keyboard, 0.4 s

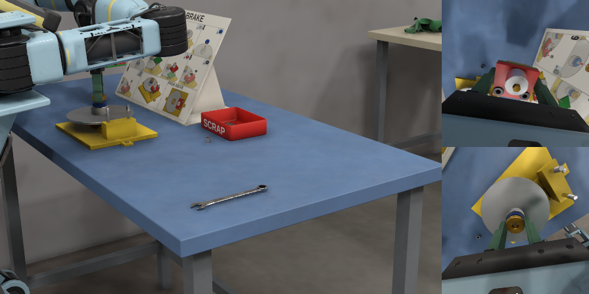R -318 441 1796, 0 100 0, 9 0 -100, 36. L -330 399 2038, 0 100 0, 84 0 54, 76. Base. Camera 533, -1 31 95, 100 2 0

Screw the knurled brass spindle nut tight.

R> e50 x9 L> x10
